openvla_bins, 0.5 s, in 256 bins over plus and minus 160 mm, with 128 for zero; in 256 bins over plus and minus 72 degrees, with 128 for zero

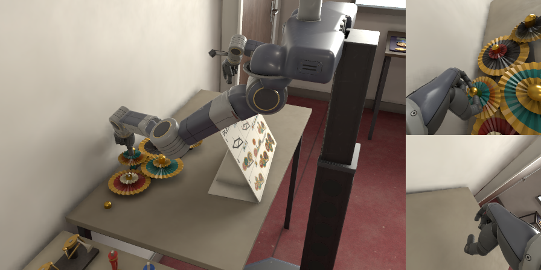R 111 -244 1875, 0 87 49, -16 -49 86, 22, tips 17 21 106, 17 73 107, 7 43 74, -10 40 66, -21 39 60. L -281 66 1584, 0 86 50, 20 49 -85, 11, tips 21 -28 107, 17 -64 108, 6 -45 63, -10 -43 56, -22 -42 51. Base. Camera 1735, 0 -86 -50

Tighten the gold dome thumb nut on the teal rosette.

128 128 128 128 128 128 59 128 128 128 128 128 128 128 128 128 128 128 128 128 128 128 128 128 129 128 152 141 0 127 128 128 128 128 128 128 128 128 128 128 128 128 128 128 128 128 128
